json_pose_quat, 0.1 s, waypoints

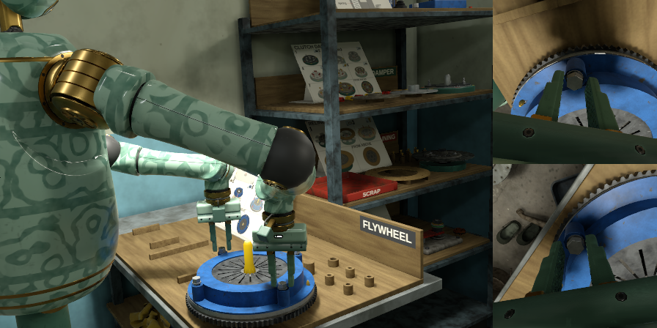R 391 -300 122, -1 0 -100, -54 84 0, 26. L 472 -34 122, -1 0 -100, 72 -69 0, 26. Base. Camera -384 -945 577, 72 67 -19, 67 -74 -7
{"right": {"position": [0.391, -0.300, 0.122], "rotation": [0.004, 0.282, -0.959, 0.000], "gripper": 0.026}, "left": {"position": [0.472, -0.034, 0.122], "rotation": [0.000, -0.920, -0.391, 0.003], "gripper": 0.026}, "base": [0.000, 0.000, 0.000]}

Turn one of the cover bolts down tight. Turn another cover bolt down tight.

{"right": {"position": [0.391, -0.299, 0.122], "rotation": [0.004, 0.477, -0.879, 0.000]}, "left": {"rotation": [-0.001, -0.817, -0.576, 0.003]}}
